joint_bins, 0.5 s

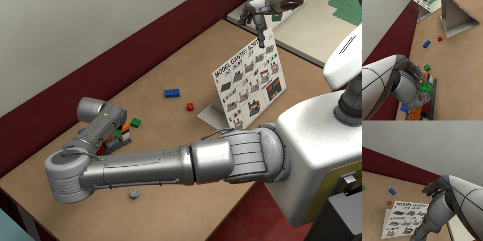R joints 92 50 -58 110 -110 97 -104, 559 -53 501, 0 0 -100, 100 0 0, 104, tips 9 -10 133, 25 112 135, 7 113 135, -11 113 131. L joints 31 77 -54 108 76 -33 -3, 583 402 159, -2 -1 -100, -78 63 1, 22, tips 15 -31 134, 25 -70 135, 4 -68 135, -11 -46 60. Torso joints 930. Base. Camera -386 624 1306, 61 -30 -74, -37 -93 7

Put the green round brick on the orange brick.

128 128 128 129 128 129 129 255 128 128 128 128 128 128 128 128 128 128 128 128 145 78 128 90 76 106 185 15 127 128 128 128 129 128 128 128 128 128 128 128 128 128 128 128
